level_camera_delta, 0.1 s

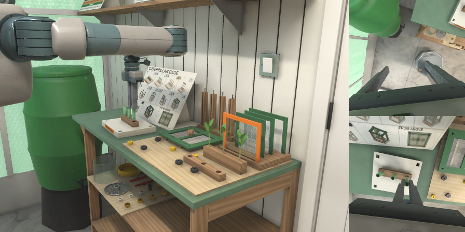R -189 333 1380, 0 100 0, 55 0 -83, 15. L -772 118 1493, 0 100 0, 86 0 -52, 128. Base. Camera 456, 0 26 96, 100 0 0

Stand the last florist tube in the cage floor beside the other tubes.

R501502499500500500485 L500500500500500500500 B500500500
